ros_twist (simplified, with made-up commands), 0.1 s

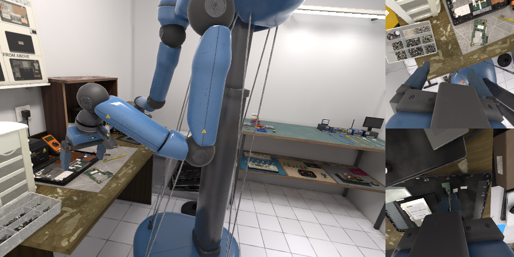R 187 -680 14, 0 0 -100, -51 -86 0, 10. L 402 89 186, 21 -29 -93, -82 -57 0, 94. Base. Camera 273 712 491, -32 -90 -29, -95 31 10

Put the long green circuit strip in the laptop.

right_twist: {linear: {x: 0.023, y: 0.034, z: 0.093}, angular: {x: -0.06, y: 0.00, z: 0.22}}
right_gripper: {position: 0.000}
left_twist: {linear: {x: 0.000, y: 0.000, z: 0.000}, angular: {x: 0.00, y: 0.00, z: 0.00}}
left_gripper: {position: 0.094}
cmd_vel: {linear: {x: 0.000, y: 0.000}, angular: {z: 0.00}}
